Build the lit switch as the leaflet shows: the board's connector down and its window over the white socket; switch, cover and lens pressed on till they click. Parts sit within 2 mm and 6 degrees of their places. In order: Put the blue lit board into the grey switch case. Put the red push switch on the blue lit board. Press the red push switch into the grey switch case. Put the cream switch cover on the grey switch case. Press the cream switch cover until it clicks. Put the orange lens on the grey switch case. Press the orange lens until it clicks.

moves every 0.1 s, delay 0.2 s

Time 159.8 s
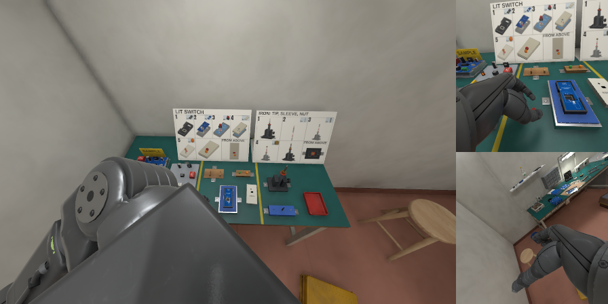C551 R630526239554537576573525436081t513490603i518589604m503590605r489590602l476588586e573506149 L474675311555581522536500407012t512478604i513443606m505463563r492466556l482467550e409602239 E545551

L492505494503475495500e513506491
L493505494504476495500e513508494
L493507494504476496500e514510496
L494509495504479496500e513511498
L495510496503483497500e512511500
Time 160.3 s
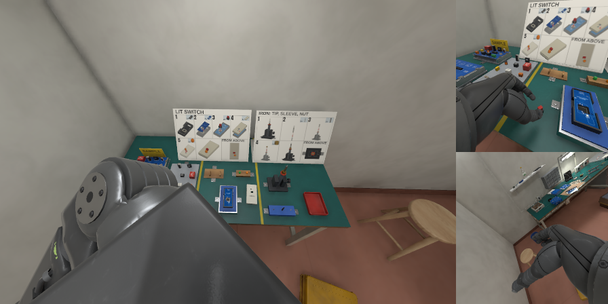C551 R630526239554537576573525436081t513490603i518589604m503590605r489590602l476588586e573507149 L471677309550575543565500424012t512478604i513443606m505463563r492466556l482467550e416604233 E545551

L496509498502489498500e508508501
hold
hold
hold
hold
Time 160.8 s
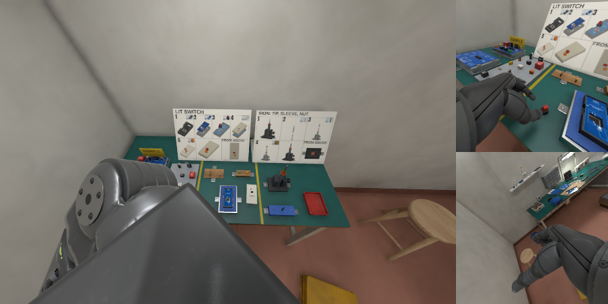C551 R630526239554537576573525436081t513490603i518589604m503590605r489590602l476588586e573507149 L469680308543572555578500438012t512478604i513443606m505463563r492466556l482467550e420607233 E545551

L500500500
hold
hold
L500500501
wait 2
L505504507e499507510
L509507512e499513519
L511509515e502515521
L509510513e505513516
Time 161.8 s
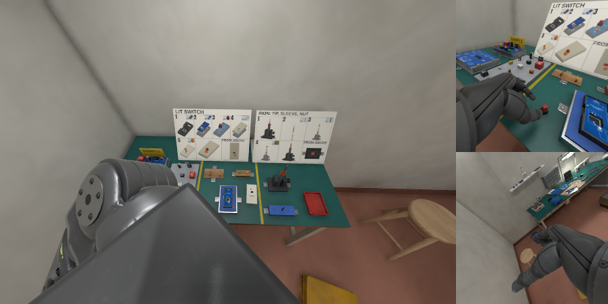C551 R630526239554537576573525436081t513490603i518589604m503590605r489590602l476588586e573506149 L470681309543572555579500438012t512478604i513443606m505463563r492466556l482467550e420608233 E545551

L506511509e506510511
L503511505
hold
hold
hold
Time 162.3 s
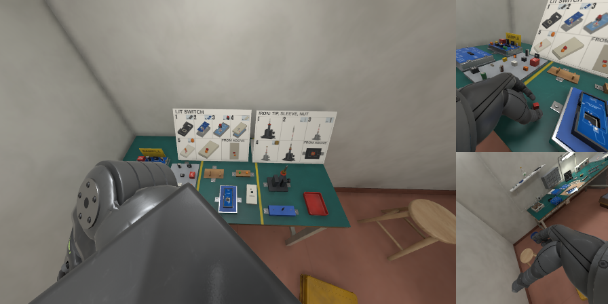C551 R630526239554537576573525436081t513490603i518589604m503590605r489590602l476588586e573507149 L473685313543572555579500438012t512478604i513443606m505463563r492466556l482467550e421613239 E545551

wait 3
Lt500495500i500506500
hold
Lt500495500i500506500
Lt500496500i501507500
Lt500496500i501506500
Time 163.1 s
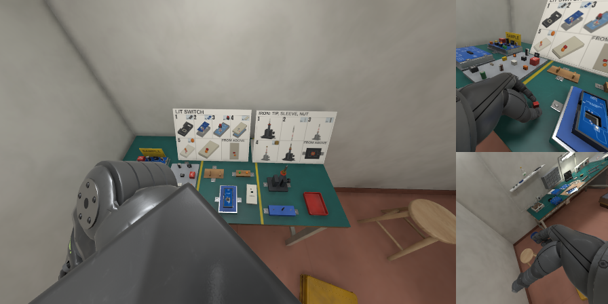C551 R630526239554537576573525436081t513490603i518589604m503590605r489590602l476588586e573507149 L473685313543572555579500438006t512474604i513448606m505463563r492466556l482467550e422613240 E545551

Lt500496500i501507500
Lt500496500i501506499
Lt501497499i501505498m500500499
Lt501496498i501506498m500500497r500500498l500500498
Lt501495498
